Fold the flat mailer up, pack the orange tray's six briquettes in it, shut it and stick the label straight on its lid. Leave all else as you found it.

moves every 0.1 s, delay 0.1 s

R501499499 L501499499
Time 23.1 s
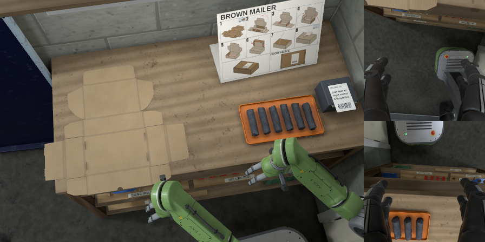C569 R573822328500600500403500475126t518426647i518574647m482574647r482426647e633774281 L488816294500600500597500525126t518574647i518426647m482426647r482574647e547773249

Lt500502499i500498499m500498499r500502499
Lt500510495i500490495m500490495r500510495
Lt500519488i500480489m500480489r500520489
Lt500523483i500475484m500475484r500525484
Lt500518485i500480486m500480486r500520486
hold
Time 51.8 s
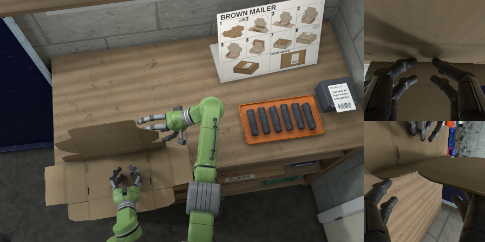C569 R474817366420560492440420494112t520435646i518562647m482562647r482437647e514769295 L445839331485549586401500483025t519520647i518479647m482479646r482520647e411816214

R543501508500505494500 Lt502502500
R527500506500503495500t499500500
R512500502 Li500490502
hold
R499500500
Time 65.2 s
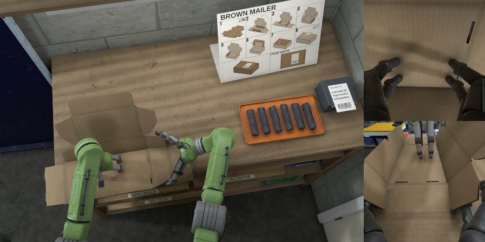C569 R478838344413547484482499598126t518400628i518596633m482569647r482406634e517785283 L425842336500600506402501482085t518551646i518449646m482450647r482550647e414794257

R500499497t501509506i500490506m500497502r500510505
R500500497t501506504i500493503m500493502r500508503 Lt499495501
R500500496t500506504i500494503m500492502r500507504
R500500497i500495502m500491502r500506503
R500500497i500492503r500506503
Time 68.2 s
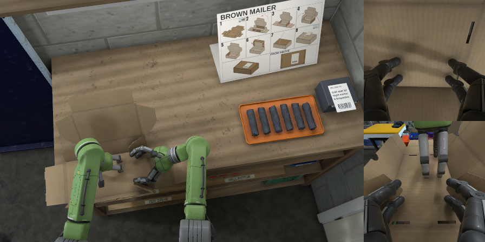C569 R455837336413547484482499598082t519451647i518548647m482547647r482452647e507791271 L425842336500600506402501482085t518551647i518449647m482450647r482550647e414794258

R499500500i500503499m500504499r500497499
R499500501t500498500i500504500m500506499r500495499 Lt500495500
Ri500503500m500506499r500494499
Ri500502500m500506499r500494499
Rr500494500
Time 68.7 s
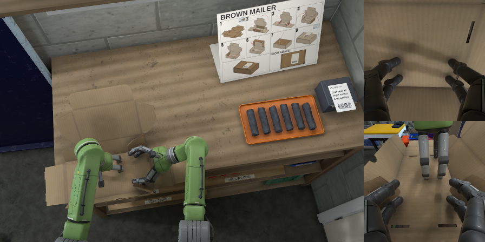C569 R454837336413547484482499598089t518448647i518553647m482552647r482449647e506791271 L425842336500600507402501483085t519551647i518449647m482450647r482550647e414794257

Rm500504500r500495500
Rm500504500 Lt499496501
hold
hold
R500500500m500502500r500499500
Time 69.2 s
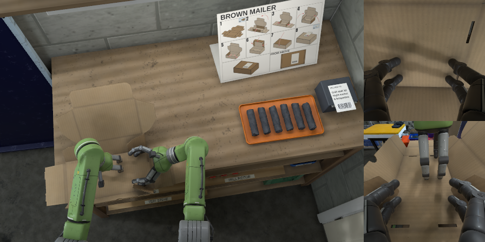C569 R454837336413547484482499598090t518447647i518553647m482554647r482445647e506791271 L425842336500600507402501483085t519551647i518449647m482450647r482550647e414794257

R501500499 Li500503501
R508500500499500500500m500501500
R518500503
R528500506r500500499
R535501507m500499500
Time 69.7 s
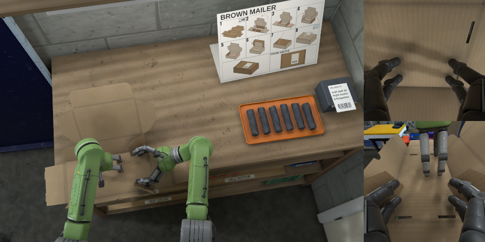C569 R459837336413547484482500598090t518447647i518553647m482555647r482446647e508791271 L425842336500600507402501483085t518551647i518449646m482450647r482550647e414794258

R538500507501500500500
R538499506502499500500m500498500r500501500
R540494503508496501500
R544487499516493504500
R542484496520492505500
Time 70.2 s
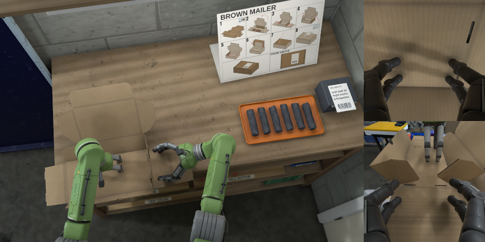C569 R480835339413546485479492597090t518447647i518553647m482554647r482446646e516787276 L425842336500600506402501483085t518551647i518449646m482450647r482550647e414794258

R534486495518492505500
R520492497512494503500
R508497499
hold
hold
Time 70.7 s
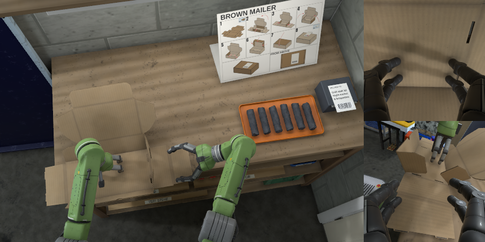C569 R492830337411544487471469591090t518447647i518553647m482553647r482447646e523785275 L425842336500600506402501482085t518551647i518450646m482450647r482550647e414794258

hold
hold
R506501495507499501500t500502500i500497500m500497500r500505501
R515502490515498503500t500508500i500491500m500491500r500510501
R524505483523497504500t500511500i500488500m500488500r500513500 Li500503502
R529505479528496505500i500488500m500488500r500512500
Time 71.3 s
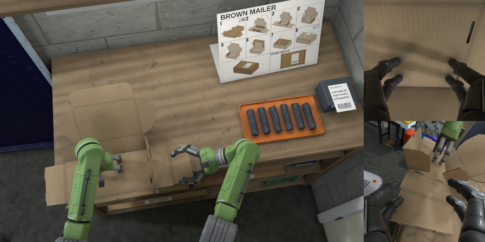C569 R497831335410543491471456585080t518452647i518548647m482549647r482452647e524786272 L425842336500600506402501482085t518551647i518450646m482450647r482550647e414794258

R532507476531495505500t500506500i500488500m500488500r500512500
R533507477532495505500t500504500i500495500m500495500r500505500
R532508478531494505500t500504500i500495500m500495500r500505500 Lt500495500
R530510480530494505500t500504500i500496500m500496500r500503500e513504489
R523518487526494504500t500505500e515501499
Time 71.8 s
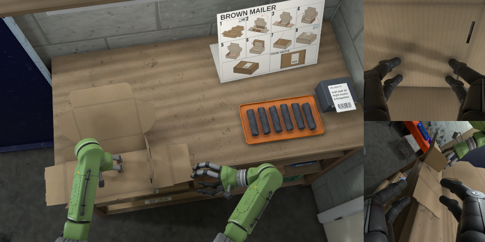C569 R513834323407536506471416546059t518461647i518536647m482537647r482465647e528793259 L425842336500600507402501483085t518551647i518450647m482450647r482550647e414794258

R515528495522494503500t500505500e516503508 Le501507494
R507539504518494502500t500506499i500491499m500491499r500509499
R503546510516494501500t500502500i500499500m500499500r500501500
R499540511513495500500i500501500e518500528
R497530508509496499500 Lt499495501
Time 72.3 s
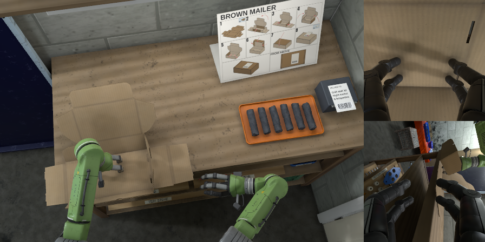C569 R519851323404527507474404510046t518468646i518530646m482530646r482470646e537797264 L425842336500600507401501483085t519551646i518449647m482450647r482550647e414794257

R487518505506498498500
R476509503503499498500
R473499501r500499500
R478489501
R486478501500499498500 Li500502501
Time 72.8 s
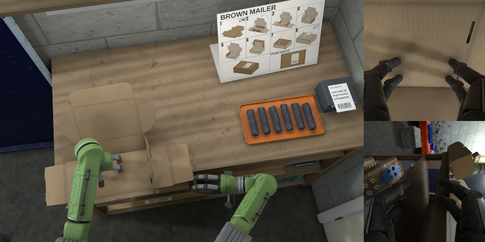C569 R510856325404528506472404502050t518467647i518533647m482532647r482467647e533799266 L425842336500600507402501483085t518551647i518449647m482450647r482550647e414794257

R492468501500497497500
R492463501501494495500e488491491
R490462502503492492500
R487463503506489491500m500502500
R484464504509487491500e490477504 Le500509494
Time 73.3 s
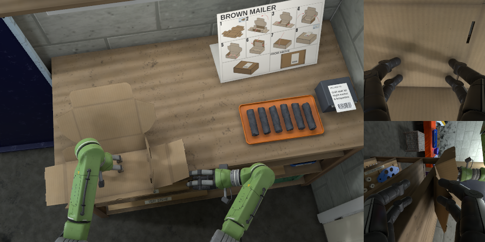C569 R506838325408538498462408494050t518467647i518533647m482531646r482467647e527795262 L425842336500600507402501483085t518551647i518449646m482450647r482550647e414793257

R480467508509489491500e488478505 L499515497e500510494
R476470512507492491500m500503500e493488503 Le500508494
R473475514503494492500e487490507 Le500508494
R471478516500496493500e488490511
R468481517498497494500m500502501e488489513
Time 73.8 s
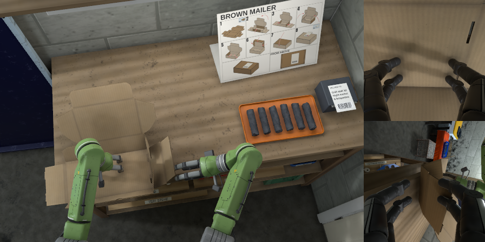C569 R496825329415552490451415479050t518467647i518533647m482533646r482467647e521788264 L425842336500600507402501482085t518551647i518449646m482450647r482550647e414794258

R467484517497498494500
R465487514495500495500
R463491510493502497500
R462496506494503499500 Li500502502
R462499503496503499500m500501500
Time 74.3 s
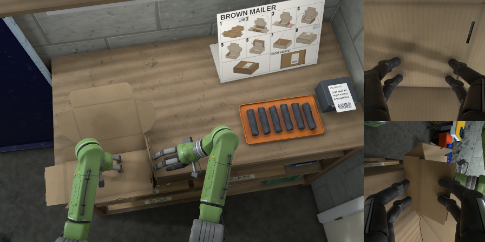C569 R478818335420557485444418486050t518467647i518533647m482534647r482467647e515784270 L425842336500600506402501482085t518551647i518449646m482450647r482550647e414794258

R464502499
R469503497499501500500
R479503497
R490502499 Li500503502
hold
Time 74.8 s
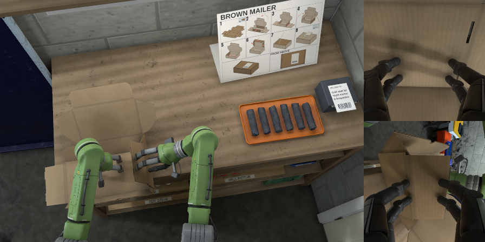C569 R464819335419557485444418489050t518467647i518533647m482533647r482467647e508787268 L425842336500600507402501483085t518550647i518449647m482450647r482550647e414794258

hold
R503492501502500498500
R507480501505500497500
R513465502510501495500
R516457502514501493500m500501500
